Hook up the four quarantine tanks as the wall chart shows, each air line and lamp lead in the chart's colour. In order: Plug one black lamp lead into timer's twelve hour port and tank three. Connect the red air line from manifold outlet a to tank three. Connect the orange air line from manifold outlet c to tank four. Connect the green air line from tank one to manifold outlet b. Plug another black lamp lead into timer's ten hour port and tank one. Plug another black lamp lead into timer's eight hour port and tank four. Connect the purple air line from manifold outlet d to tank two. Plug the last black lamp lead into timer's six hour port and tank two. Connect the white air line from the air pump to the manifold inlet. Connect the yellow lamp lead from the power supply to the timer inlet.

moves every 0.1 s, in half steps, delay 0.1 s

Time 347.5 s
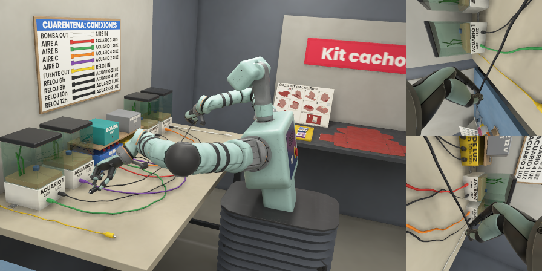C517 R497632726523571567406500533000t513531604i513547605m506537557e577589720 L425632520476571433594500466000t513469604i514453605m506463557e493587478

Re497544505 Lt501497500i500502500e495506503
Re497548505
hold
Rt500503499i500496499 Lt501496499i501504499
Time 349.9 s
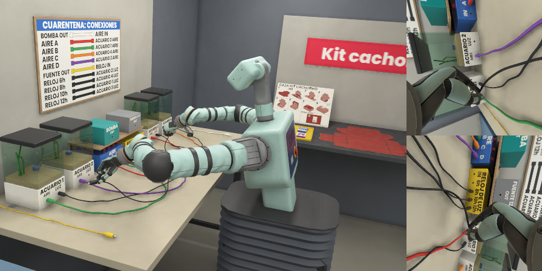C517 R465646705487571569402500482000t513532604i514547605m506538553e558614717 L416646562447572454565500424000t513468604i514454605m506463553e476601495

R482506474498464501500 L501504535502536501500
R480504474498464499500 L501504535501536498500
R480504474498466499500 L503504536501536498500
R480504474498466499500 L503504536502536501500
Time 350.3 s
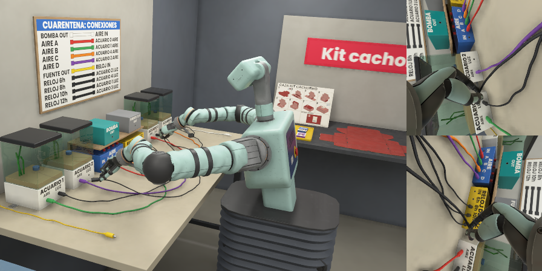C517 R460648699470573562410500456000t513532604i514547605m506538553e559614717 L415647571438572470542499409000t513468604i514454605m506462553e477601494

R482504474498466499500 L501504535502536499500
R480502474499466502500 L501504535501536498500
R480500476499466502500 L502502538501536498500
R480500476498466499500 L502502538501536498500e490490516
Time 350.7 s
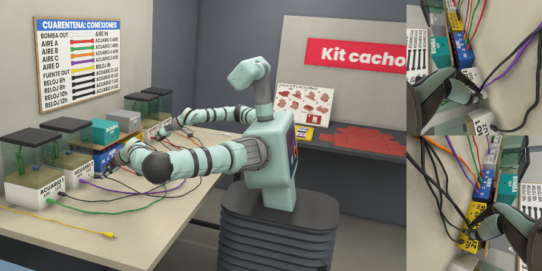C517 R455649693455573552424500435000t513532604i514547605m506538553e558613717 L415649580433573489516499401000t513468604i514454605m506462553e476601496

R480502474498464499500 L503500536502536499500e489486520
R480500474498464499500 L503500536502536499500
R480500476500466500500 L501500535501536498500
R479504478500468500500 L499504535500534500500
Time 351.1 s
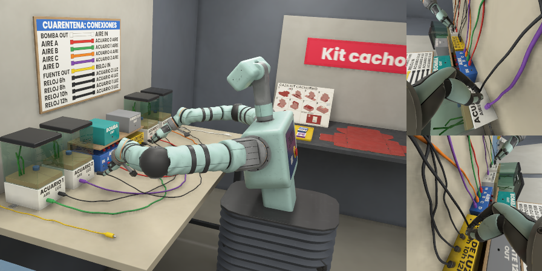C517 R449650687444574537444500417000t513532604i514547605m506538553e554612716 L415650589433574508488500401000t513468604i514454605m506462553e473598500

R477508484500470500500 L496506532500532500500
R478512488501472498500t501507498i501493498 L492510529500530500500t501492497i501508497
R478514490500476500500t501508497i501492497 L490514528500526500500t501493498i501507498m500500501
R477518492499480502500 L487520525500522500500t501492497i501508497
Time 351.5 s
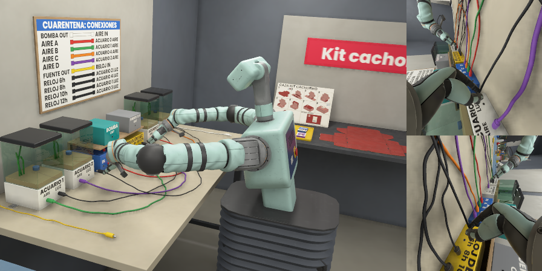C517 R443653684438574525463500407000t513532604i514547605m506538553e548615713 L413653596437574522467500406000t513468604i514453605m506462553e470602506

R480520497500486500500 L485522519500516500500t501491497i501509497
R481522501500492500500 L486522515500508500500i501510497
R485516502t501507498i501493498 L489518510m500500499
R493508502t500504499i500496499 L493510504i501508497
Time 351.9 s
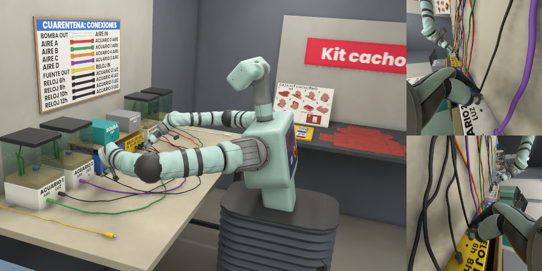C517 R438658684436574519470499405000t513532604i514547605m506538553e544620710 L409658600439575527460500408000t513468604i514454606m506462553e469609511

R500502500502500501500t500503499i500497499m500499502 L498504501t500494499i501506498m500501500
Rm500499503 Lt500495499i501505499m500501502
Lm500501503
Lt501494498i501506498
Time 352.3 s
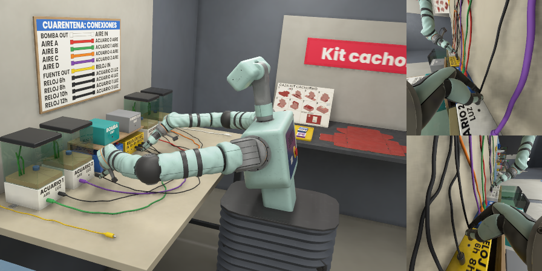C517 R438659684436574520470500405000t513531604i514547605m506537556e543621709 L408659601439574527460500408000t512469605i514453606m506463554e469610512

Li501507498m500500502
hold
hold
R495500503 L496498499
